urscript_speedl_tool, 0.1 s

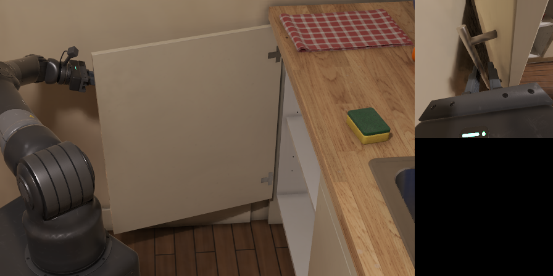R -307 1037 1726, 91 33 24, 25 0 -97, 20. Camera 1260, 0 59 81, 100 1 0

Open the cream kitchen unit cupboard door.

speedl(in_tool([-0.020, -0.004, -0.074, 0.00, 0.00, 0.00]), a=5)
rq_move(194)
